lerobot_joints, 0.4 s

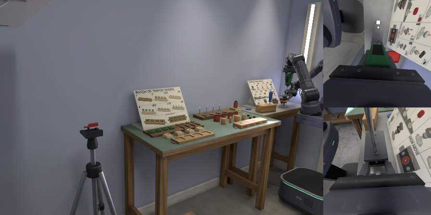R joints 27 36 16 105 31 54 -126, 439 -126 89, -1 82 -57, 100 1 0, 39. L joints -43 47 8 55 -19 93 -38, 439 -123 284, 0 0 -100, 100 1 0, 42. Torso joints 515. Base. Camera -902 2296 548, 81 -54 -23, -55 -84 2
{"right_j1.pos": 26.7, "right_j2.pos": 35.9, "right_j3.pos": 15.7, "right_j4.pos": 105.2, "right_j5.pos": 31.3, "right_j6.pos": 53.8, "right_j7.pos": -125.6, "right_grip.pos": 36, "left_j1.pos": -43.3, "left_j2.pos": 47.2, "left_j3.pos": 7.8, "left_j4.pos": 55.4, "left_j5.pos": -18.6, "left_j6.pos": 93.1, "left_j7.pos": -38.4, "left_grip.pos": 38, "t1.pos": 515.4, "forward.pos": 0.0, "left.pos": 0.0, "turn_left.pos": 0.0}

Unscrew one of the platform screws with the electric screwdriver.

{"right_j1.pos": 26.6, "right_j2.pos": 35.8, "right_j3.pos": 15.7, "right_j4.pos": 105.3, "right_j5.pos": 31.2, "right_j6.pos": 53.8, "right_j7.pos": -125.4, "right_grip.pos": 25, "left_j1.pos": -43.2, "left_j2.pos": 47.2, "left_j3.pos": 7.7, "left_j4.pos": 56.5, "left_j5.pos": -18.7, "left_j6.pos": 92.1, "left_j7.pos": -38.1, "left_grip.pos": 27, "t1.pos": 515.2, "forward.pos": 0.1, "left.pos": -0.1, "turn_left.pos": 0.0}
